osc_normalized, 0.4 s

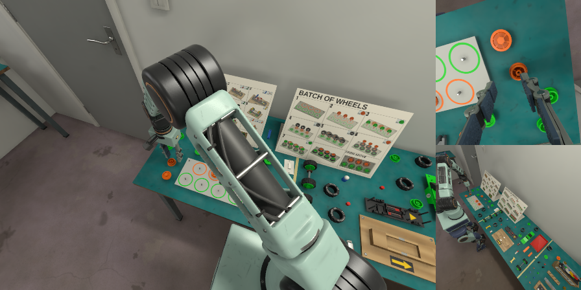R 318 490 72, -1 0 -100, -1 100 0, 46. Base. Camera -13 160 767, 53 20 -82, 35 -94 0

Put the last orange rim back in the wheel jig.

[-0.003, 0.117, -0.075, 0.002, -0.002, 0.007, 0.34, 0.000, 0.000, 0.000]
